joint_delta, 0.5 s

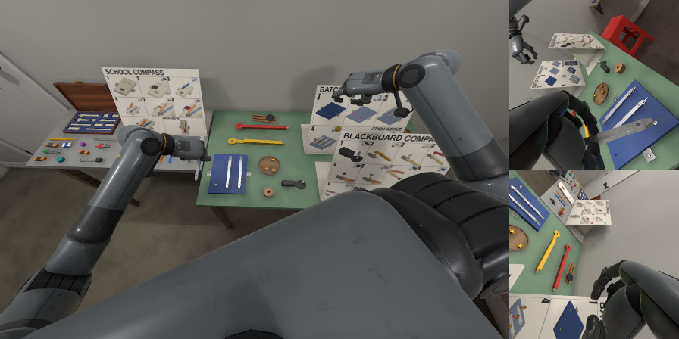R joints -33 56 40 126 81 -62 -48, 431 -505 298, 35 -27 -90, 73 68 7, 11, tips 18 27 108, 26 65 109, 6 44 74, -13 40 66. L joints 24 34 -35 112 68 -71 -67, 505 25 159, 33 -15 -93, 34 94 -2, 0, tips 17 -33 107, 25 -55 109, 6 -45 64, -14 -43 56. Torso joints 739. Base. Head -23 61. Camera 110 -26 695, 44 -19 -88, -39 -92 0

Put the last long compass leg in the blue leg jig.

R501501498498500500499499t500500500i500500500m500500500r500500500 L529474483441515482520499t502491496i499508495m500500500r500501501 E498500
